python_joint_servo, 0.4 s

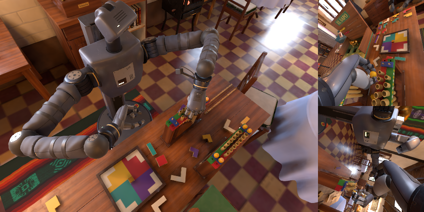R joints 99 62 -75 104 -18 75 46, 419 -122 1120, 31 84 -44, -93 35 2, 14, tips 15 27 124, 15 67 125, 6 43 74, -10 40 66, -21 39 60. L joints 117 43 -94 103 107 -63 9, 512 88 1054, 0 0 -100, -60 80 0, 12, tips 15 -31 124, 25 -59 125, 6 -58 125, -10 -43 56, -22 -42 51. Torso joints 569. Base. Camera 685 -312 1730, -36 40 -84, 65 75 8
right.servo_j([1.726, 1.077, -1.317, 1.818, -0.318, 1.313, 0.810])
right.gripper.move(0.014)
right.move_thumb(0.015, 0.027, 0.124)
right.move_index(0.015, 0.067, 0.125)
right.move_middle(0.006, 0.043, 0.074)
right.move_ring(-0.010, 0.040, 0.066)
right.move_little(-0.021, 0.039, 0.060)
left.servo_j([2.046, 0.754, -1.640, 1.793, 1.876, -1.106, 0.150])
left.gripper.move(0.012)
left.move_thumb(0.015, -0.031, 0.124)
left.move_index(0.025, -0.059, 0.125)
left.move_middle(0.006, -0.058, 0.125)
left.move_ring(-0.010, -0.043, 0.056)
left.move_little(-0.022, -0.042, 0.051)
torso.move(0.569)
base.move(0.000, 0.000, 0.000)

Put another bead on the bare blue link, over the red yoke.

right.servo_j([1.727, 1.077, -1.316, 1.819, -0.318, 1.312, 0.811])
right.move_thumb(0.015, 0.026, 0.124)
right.move_middle(0.006, 0.044, 0.074)
right.move_little(-0.021, 0.039, 0.059)
left.servo_j([1.974, 0.647, -1.621, 1.794, 1.864, -1.045, 0.112])
left.gripper.move(0.000)
left.move_thumb(0.016, -0.041, 0.122)
left.move_index(0.023, -0.052, 0.123)
left.move_middle(0.006, -0.053, 0.124)
left.move_ring(-0.010, -0.044, 0.056)
